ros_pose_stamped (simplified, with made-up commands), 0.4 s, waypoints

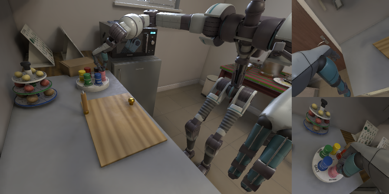R 674 -558 942, -6 -1 -100, 69 -72 -4, 0, tips 21 48 153, 30 62 154, 6 63 153. L 721 319 1079, 0 0 -100, -100 0 0, 119, tips 22 14 152, 30 -130 154, 6 -130 154. Base. Camera 1029 312 1311, -56 -63 -53, -78 61 10
right_pose: {position: {x: 0.6745, y: -0.5583, z: 0.9425}, orientation: {x: -0.928, y: -0.372, z: 0.032, w: 0.007}}
right_gripper: {position: 0.0000}
right_thumb: {thumb_x: 0.0207, thumb_y: 0.0482, thumb_z: 0.1531}
right_index: {index_x: 0.0300, index_y: 0.0623, index_z: 0.1539}
right_middle: {middle_x: 0.0060, middle_y: 0.0632, middle_z: 0.1534}
left_pose: {position: {x: 0.7214, y: 0.3191, z: 1.0793}, orientation: {x: 0.707, y: -0.707, z: 0.000, w: 0.000}}
left_gripper: {position: 0.1190}
left_thumb: {thumb_x: 0.0216, thumb_y: 0.0135, thumb_z: 0.1519}
left_index: {index_x: 0.0299, index_y: -0.1297, index_z: 0.1536}
left_middle: {middle_x: 0.0058, middle_y: -0.1302, middle_z: 0.1545}
base: {forward: 0.0000, left: 0.0000, turn_left: 0.000}

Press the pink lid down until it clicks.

right_pose: {position: {x: 0.6713, y: -0.5592, z: 0.9185}, orientation: {x: -0.929, y: -0.369, z: -0.009, w: 0.029}}
right_thumb: {thumb_x: 0.0213, thumb_y: 0.0519, thumb_z: 0.1523}
right_index: {index_x: 0.0300, index_y: 0.0619, index_z: 0.1538}
right_middle: {middle_x: 0.0060, middle_y: 0.0634, middle_z: 0.1535}
left_pose: {position: {x: 0.7177, y: 0.3206, z: 1.0771}, orientation: {x: 0.707, y: -0.707, z: 0.001, w: 0.001}}
base: {forward: -0.0004, left: 0.0001, turn_left: 0.000}
